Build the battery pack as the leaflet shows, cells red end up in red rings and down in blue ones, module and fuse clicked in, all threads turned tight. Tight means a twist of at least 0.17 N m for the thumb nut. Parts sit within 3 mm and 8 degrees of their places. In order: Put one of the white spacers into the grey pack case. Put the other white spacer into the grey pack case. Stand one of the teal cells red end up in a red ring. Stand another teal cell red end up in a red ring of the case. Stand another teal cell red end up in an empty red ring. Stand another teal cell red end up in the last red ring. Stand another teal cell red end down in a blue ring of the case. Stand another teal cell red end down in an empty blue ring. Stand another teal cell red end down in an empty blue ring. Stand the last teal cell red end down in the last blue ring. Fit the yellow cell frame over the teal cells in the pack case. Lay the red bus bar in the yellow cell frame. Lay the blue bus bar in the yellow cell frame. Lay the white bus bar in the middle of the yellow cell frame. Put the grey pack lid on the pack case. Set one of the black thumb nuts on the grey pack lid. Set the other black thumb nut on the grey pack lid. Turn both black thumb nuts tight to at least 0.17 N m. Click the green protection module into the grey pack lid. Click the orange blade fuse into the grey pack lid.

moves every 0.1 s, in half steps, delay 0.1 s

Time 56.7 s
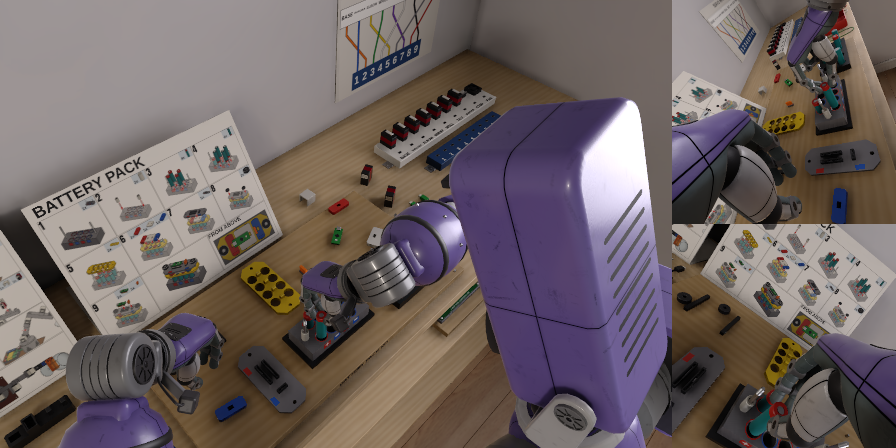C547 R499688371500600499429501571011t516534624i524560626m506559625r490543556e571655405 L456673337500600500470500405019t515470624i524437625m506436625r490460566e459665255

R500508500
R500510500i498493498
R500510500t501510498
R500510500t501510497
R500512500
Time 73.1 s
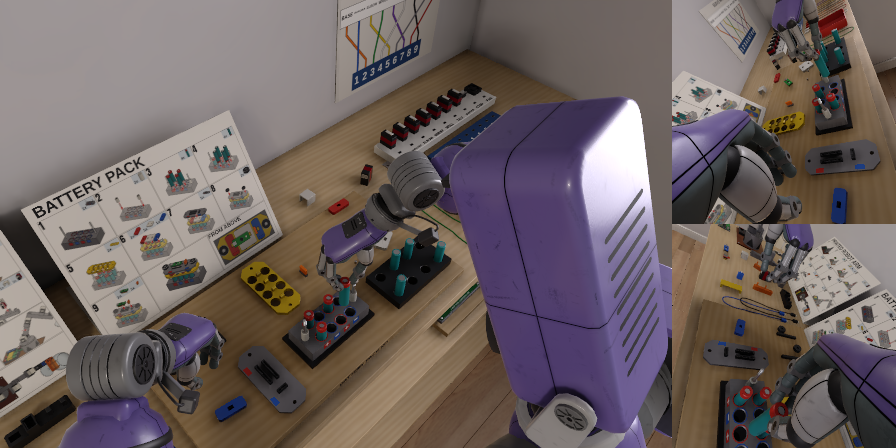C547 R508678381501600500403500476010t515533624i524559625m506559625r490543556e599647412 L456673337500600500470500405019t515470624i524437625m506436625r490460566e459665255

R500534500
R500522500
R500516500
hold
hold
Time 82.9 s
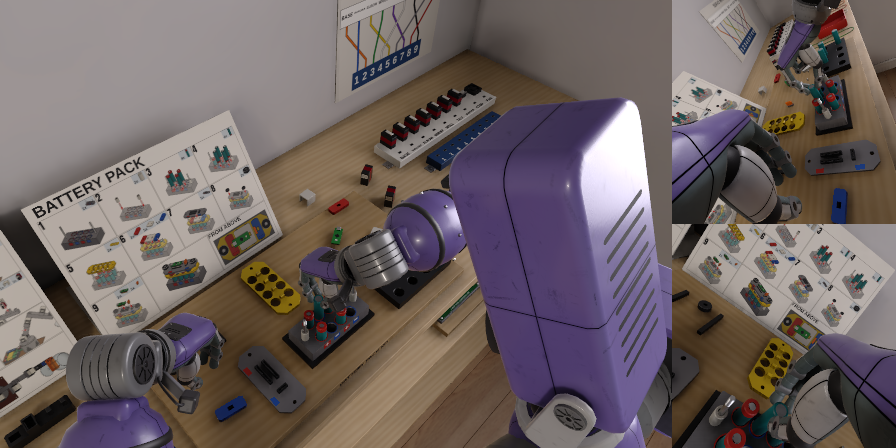C547 R497691382499600500429499571010t515534624i524559626m506559625r490543556e577651408 L456673337500600500470500405019t515470624i524437625m506436625r490460566e459665255

R500512500
R500512500
R500510500
R500510500
R500512500
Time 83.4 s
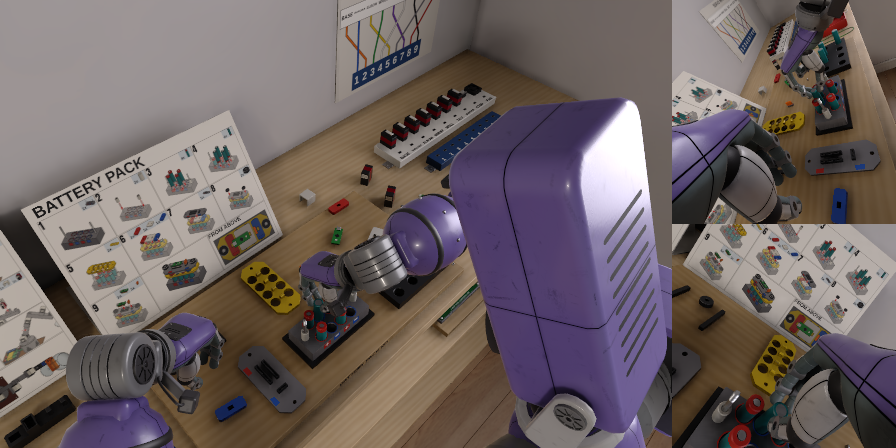C547 R497694382499600500429499571010t515534624i524559626m506559625r490543556e578653408 L456673337500600500470500405019t515470624i524437625m506436625r490460566e459665255

R500512500
R500510500t501505499i499496499m500498499
R500506500t500499500i500499500m500499500
R500504500i500501500m500501500
Rt500499500i500502500m500502500
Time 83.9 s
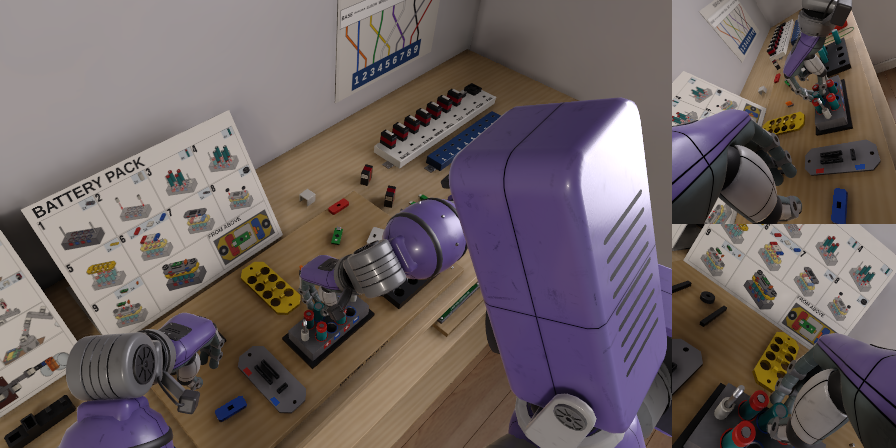C547 R497696382499600500430499571013t515531624i524560626m506559625r490543556e578655407 L456673337500600500470500405019t515470624i524437625m506436625r490460566e459665255

Rt500499500i500503500m500503500
Rt500498500i500503500m500503500
hold
Rt500499500i500502500m500502500r500499503
R500492500i500501499r500497506
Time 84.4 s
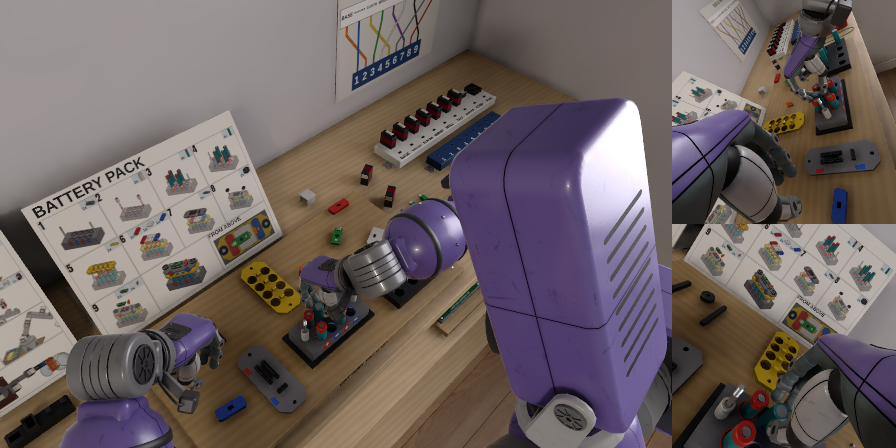C547 R497697382499600500430499571019t515530624i524564626m506563625r490543556e578655407 L456673337500600500470500405019t515470624i524437625m506436625r490460566e459665255

R500480500r500497507
R506464504t500497500i500503500m500504500r500499506e504474506
R516450512r500500504
R534452530
R556464548
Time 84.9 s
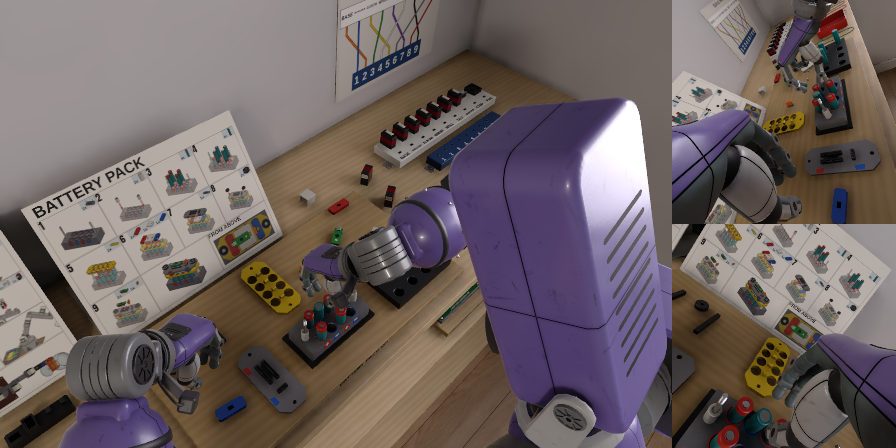C547 R501687385498600500429499571025t515527624i524567626m506567625r490540565e582649409 L456673337500600500470500405019t515470624i524437625m506436625r490460566e459665255

R572482562500500498500r500500501
R578496568e606488510
R580502568e610488502
R580504568e612488494
R578504566
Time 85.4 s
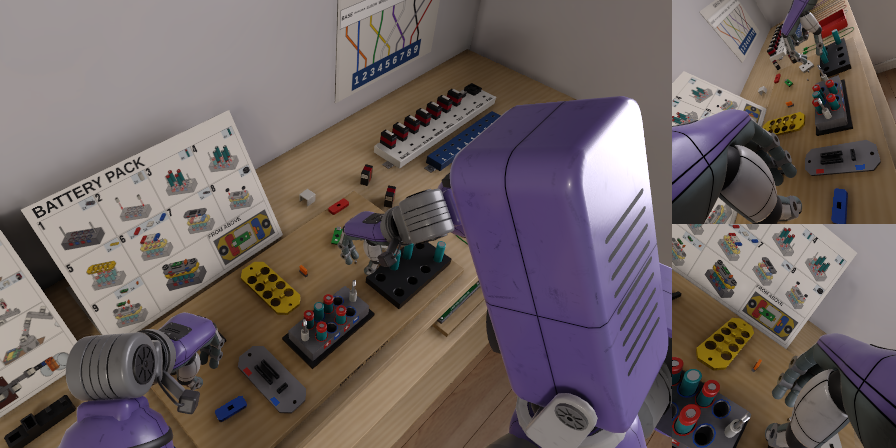C547 R520685402499600500429499571025t515527624i524567626m506567625r490540566e608646411 L456673337500600500470500405019t515470624i524437625m506436625r490460566e459665255

R574504562
R562504552500500498500
R546502540
R532502528
R520502518
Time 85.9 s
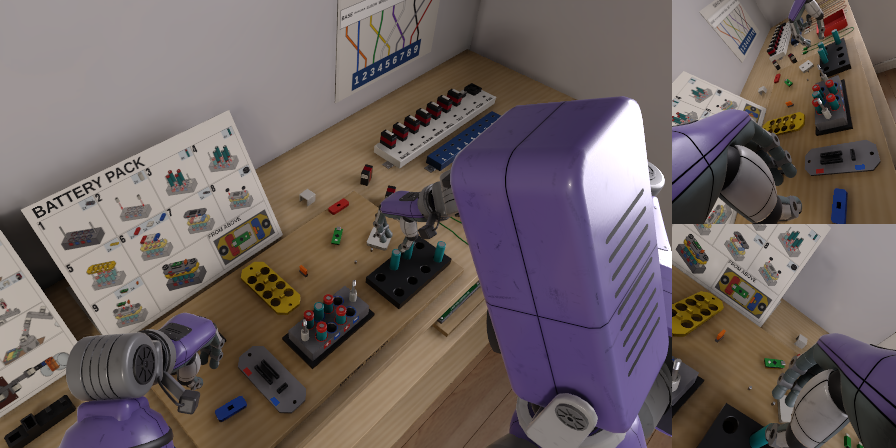C547 R534686414500600500429500571025t515527624i524567626m506567625r490540566e625645408 L456673337500600500470500405019t515470624i524437625m506436625r490460566e459665255

R512500510
R504500504
hold
hold
R500514500
R500530500
